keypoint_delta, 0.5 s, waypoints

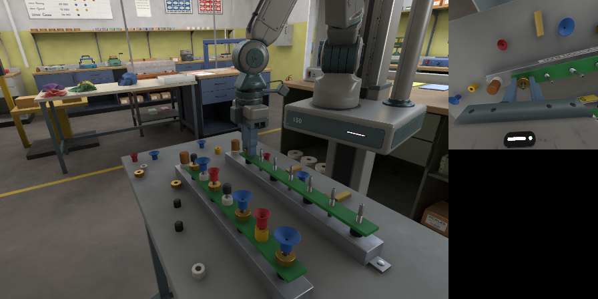R 55 255 592, 0 100 0, 35 0 -94, 24. Base. Camera 326, -1 40 92, 100 4 0

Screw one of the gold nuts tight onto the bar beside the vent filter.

R500502501545500487454501520 B500500500
